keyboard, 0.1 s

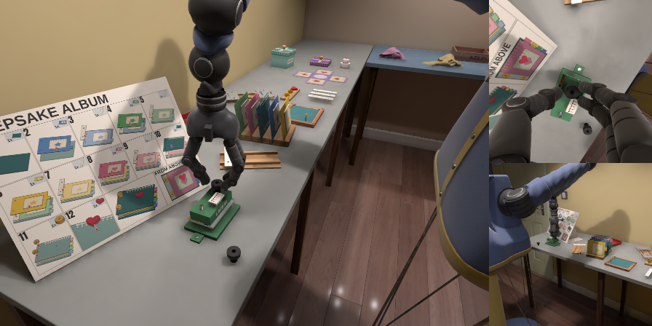R -63 414 587, 0 100 1, 99 0 -11, 27, tips 0 -25 176, 15 24 178, -15 24 178. Base. Camera 509, 1 54 84, 100 -1 0

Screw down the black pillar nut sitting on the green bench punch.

> q11
